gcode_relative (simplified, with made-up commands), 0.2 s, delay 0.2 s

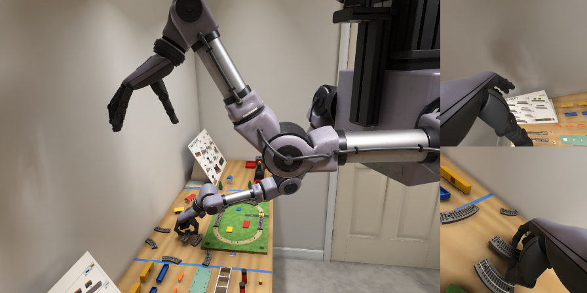R 532 -474 880, 1 -1 -100, 91 -41 1, 11, tips 15 27 108, 22 61 110, 5 45 64, -12 42 57, -28 39 52. L 623 -33 1485, 0 0 -100, -100 0 0, 96, tips 15 12 123, 26 -105 124, 5 -106 125, -16 -106 122, -40 -102 103. Base. Camera 601 573 1606, -21 -93 -30, -97 24 -5

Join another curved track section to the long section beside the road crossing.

T1 G91 G1 X-43.1 Y10.2 Z4.9 A-0.2 B-0.1 C-3.5 S0.0
